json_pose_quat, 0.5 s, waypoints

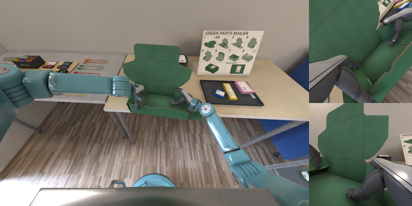R 590 -113 822, 27 74 -61, 93 -3 38, 59, tips 26 13 124, 21 87 125, 4 86 125. L 531 81 865, 1 -1 -100, -96 27 -1, 96, tips 16 13 123, 21 -106 124, 7 -110 125. Base. Head 0 52. Camera 156 0 1317, 62 0 -78, 0 -100 0
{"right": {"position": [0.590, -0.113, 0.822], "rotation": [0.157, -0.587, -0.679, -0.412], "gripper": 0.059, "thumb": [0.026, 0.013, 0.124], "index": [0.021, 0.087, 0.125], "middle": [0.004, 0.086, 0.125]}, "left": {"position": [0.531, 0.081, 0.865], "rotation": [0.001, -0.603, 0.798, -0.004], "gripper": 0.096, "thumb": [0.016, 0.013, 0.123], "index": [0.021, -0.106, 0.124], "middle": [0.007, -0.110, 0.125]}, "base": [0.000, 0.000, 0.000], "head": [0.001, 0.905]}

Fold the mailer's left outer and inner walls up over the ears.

{"right": {"position": [0.590, -0.114, 0.815], "rotation": [0.151, -0.587, -0.683, -0.408], "gripper": 0.062, "thumb": [0.015, 0.009, 0.125], "index": [0.021, 0.085, 0.125]}, "left": {"position": [0.520, 0.116, 0.876], "rotation": [0.013, -0.478, 0.878, -0.037], "thumb": [0.015, 0.012, 0.123], "index": [0.021, -0.107, 0.124], "middle": [0.001, -0.104, 0.126]}}
